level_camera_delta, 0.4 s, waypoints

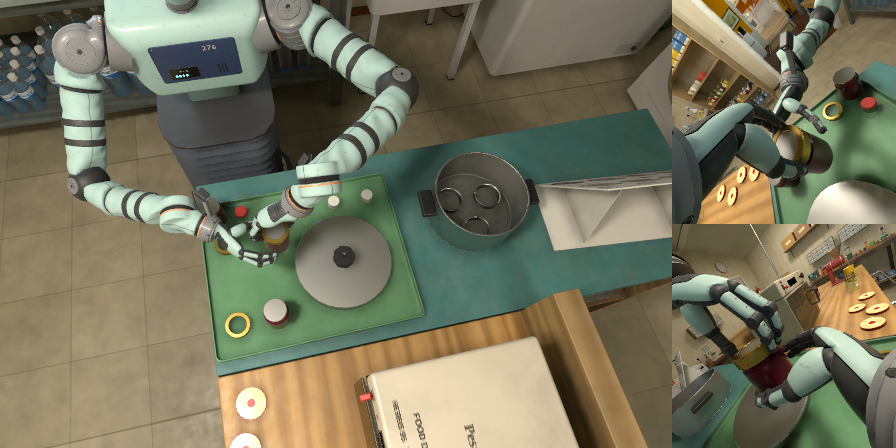R -119 923 356, 94 21 28, 29 0 -96, 68, tips 13 -1 105, 18 79 105, 3 79 105. L -103 882 362, 0 100 0, 93 0 36, 51, tips 13 -8 105, 17 -71 105, 4 -72 105. Base. Camera 1085, 3 92 39, 100 -3 0

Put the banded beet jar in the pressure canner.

R353482484500507502499t499500500i500500500m500500500 L650498550499453498485t501475495i499516498m500510498 B500500500
